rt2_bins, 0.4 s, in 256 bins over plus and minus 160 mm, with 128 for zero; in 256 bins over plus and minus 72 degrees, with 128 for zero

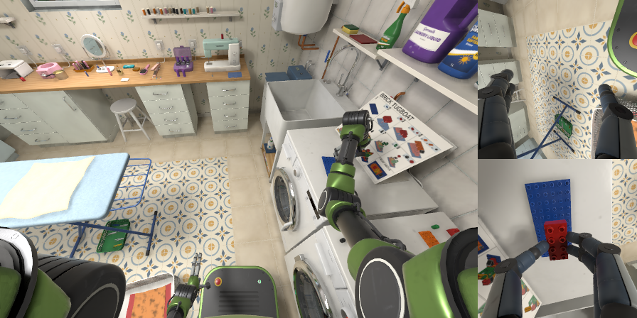R 618 -512 956, -1 5 -100, 9 99 5, 25, tips 0 -21 145, 12 21 146, -12 21 146. L 202 219 512, 72 0 -69, -69 0 -72, 126, tips 0 75 145, 12 -74 147, -12 -74 147. Base. Head 0 52. Camera 108 -2 1595, 62 0 -78, 0 -100 0

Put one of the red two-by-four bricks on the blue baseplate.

0 128 127 126 128 128 128 234 128 128 128 128 128 128 128 128 128 128 128 128 128 128 128 0 128 128 128 128 128 128 128 128 128 128 128 128 128 128
